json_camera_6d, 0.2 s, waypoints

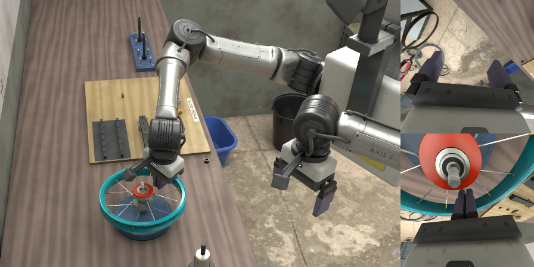R -100 122 1331, -10 68 72, -76 -52 39, 2. L 198 116 1018, -5 80 60, -64 -48 60, 94. Base. Camera 1830, 5 -80 -60
{"right": {"position": [-0.100, 0.122, 1.331], "rotation": [-0.646, 0.508, -0.570, -0.757, -0.523, 0.391], "gripper": 0.002}, "left": {"position": [0.198, 0.116, 1.018], "rotation": [-0.765, 0.354, -0.537, -0.642, -0.481, 0.597], "gripper": 0.094}, "base": [0.000, 0.000, 0.000]}

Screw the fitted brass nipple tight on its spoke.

{"right": {"position": [-0.100, 0.121, 1.333], "rotation": [-0.506, 0.555, -0.660, -0.805, -0.031, 0.592], "gripper": 0.000}, "left": {"position": [0.198, 0.116, 1.017], "rotation": [-0.765, 0.355, -0.537, -0.642, -0.480, 0.598], "gripper": 0.094}, "base": [0.000, 0.000, 0.000]}
